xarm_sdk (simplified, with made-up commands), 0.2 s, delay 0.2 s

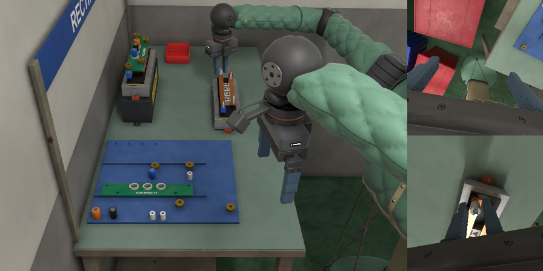R 485 -649 93, 0 1 -100, -95 -32 0, 24. L 607 208 368, 0 0 -100, 0 -100 0, 110. Base. Camera 853 728 876, -17 -77 -61, -98 21 2
right.set_servo_cartesian([485.2, -648.6, 92.9, -179.8, 0.3, -71.5])
right.set_gripper_position(183)
left.set_servo_cartesian([606.8, 207.8, 367.8, -179.9, 0.2, 0.0])
left.set_gripper_position(850)
base.move(0.0, 0.0, 0.0)

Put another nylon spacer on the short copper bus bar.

right.set_servo_cartesian([485.1, -648.0, 104.5, -179.8, 0.3, -71.5])
right.set_gripper_position(152)
left.set_servo_cartesian([606.6, 208.0, 368.1, -180.0, 0.1, 0.0])
